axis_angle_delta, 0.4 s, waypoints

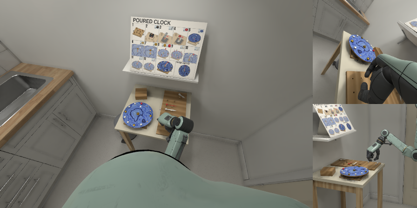R 444 -189 68, 7 -11 -99, 91 41 2, 8, tips 22 37 129, 24 76 131, 8 52 90, -13 48 79. Base. Head -17 53. Camera 101 -22 822, 58 -18 -80, -30 -96 0

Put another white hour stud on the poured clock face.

position: -3.3 -5.9 -2.6; rotation: 0.85 0.52 -0.04 7.4; gripper: 0.8; thumb: 0.0 0.0 0.0; index: 0.0 0.0 0.0; middle: 0.0 0.0 -0.1; ring: 0.0 0.0 0.0
base: 0.0 0.0 0.0
head: 0.1 0.0
